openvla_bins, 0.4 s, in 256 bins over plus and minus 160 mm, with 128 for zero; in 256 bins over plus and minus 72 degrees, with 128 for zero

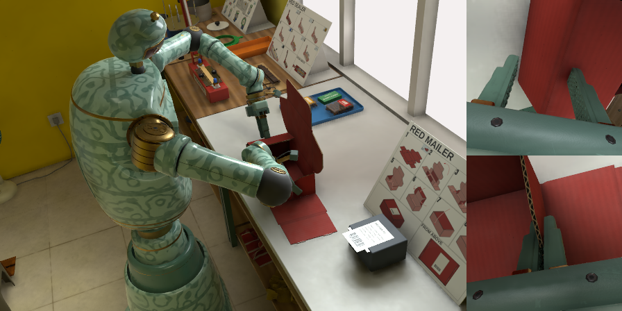R 206 111 1573, 65 52 55, 24 54 -80, 3. L 113 -74 1746, 24 97 11, 16 8 -98, 56. Base. Camera 1845, -13 -81 -58

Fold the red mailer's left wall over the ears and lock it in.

128 128 128 128 128 128 0 134 146 114 149 123 131 120 128 128 128
